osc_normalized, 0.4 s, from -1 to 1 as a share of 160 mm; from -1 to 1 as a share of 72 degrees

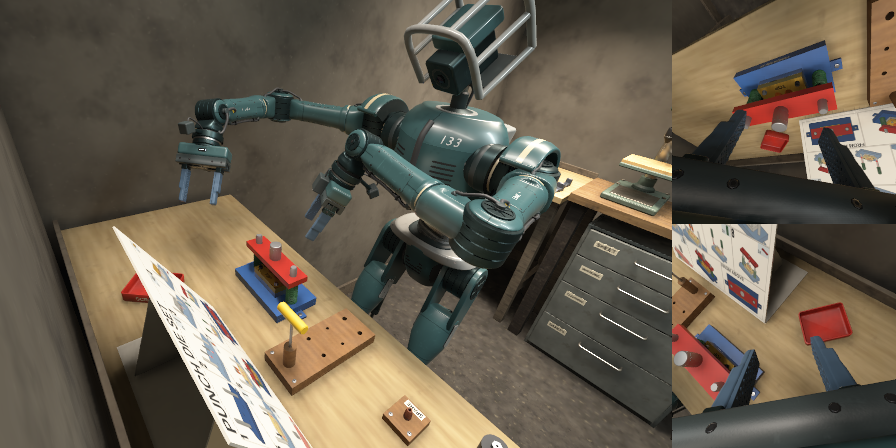R 579 -256 212, 41 48 -78, 76 -65 0, 58. L 403 -59 195, 37 -25 -90, 57 82 1, 80. Base. Camera 832 463 594, -60 -62 -50, -76 64 11

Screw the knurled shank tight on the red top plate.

done
